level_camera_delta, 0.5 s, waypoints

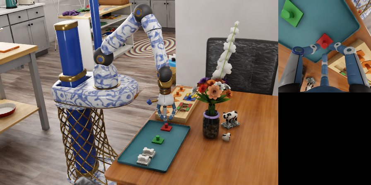R 95 800 1448, 0 100 1, 19 -1 98, 28, tips 0 -22 146, 19 11 146, -19 11 146. Base. Camera 1604, -2 41 91, 100 6 0

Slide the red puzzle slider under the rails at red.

R500531500500500500489t500506500i496497500m506497500 B500500500
